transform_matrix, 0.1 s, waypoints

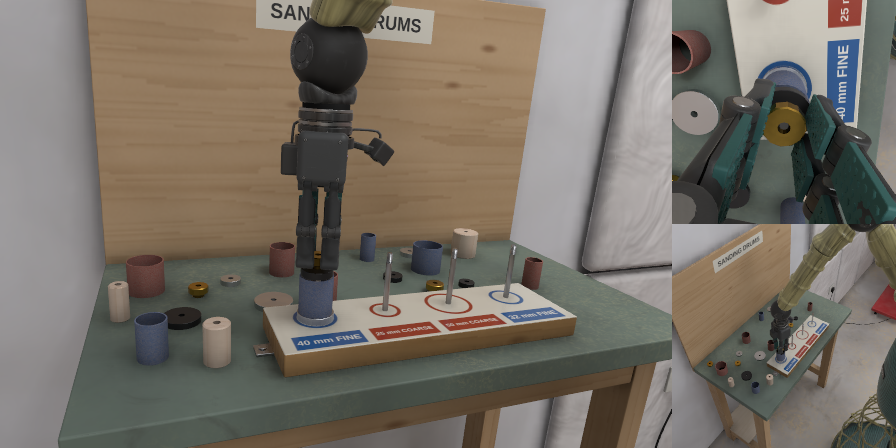R 631 -145 984, 0 1 -100, -71 70 1, 25. Camera 198 245 1180, 69 -67 -27, -68 -73 5
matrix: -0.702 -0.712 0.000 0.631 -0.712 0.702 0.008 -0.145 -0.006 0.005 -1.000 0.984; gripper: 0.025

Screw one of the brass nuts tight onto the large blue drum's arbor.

matrix: -0.928 -0.373 -0.005 0.632 -0.373 0.928 -0.001 -0.145 0.005 0.001 -1.000 0.985; gripper: 0.016
